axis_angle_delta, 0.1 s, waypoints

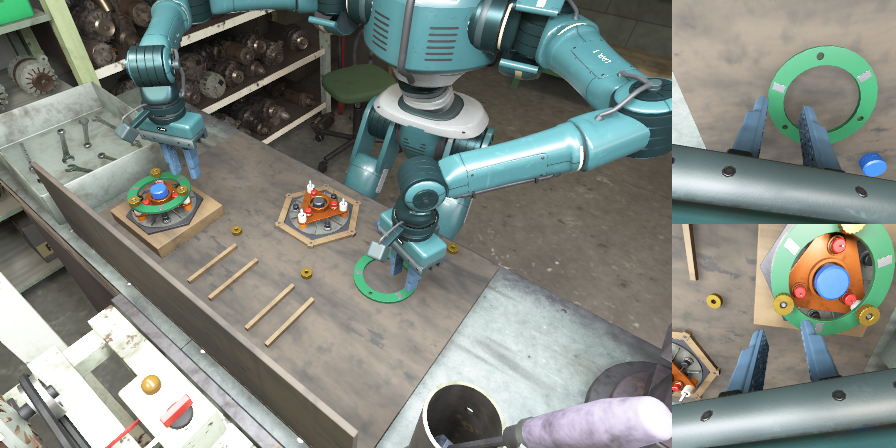R 523 -277 137, 0 0 -100, 22 -97 0, 33. L 482 179 59, 1 0 -100, -45 -89 0, 31. Base. Camera 933 313 650, -60 -36 -71, -52 86 0

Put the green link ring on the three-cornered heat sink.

right position: 0.0 0.0 0.0
left position: 0.4 0.6 -0.4; rotation: 0.29 -0.02 0.96 1.0
base: 0.0 0.0 0.0
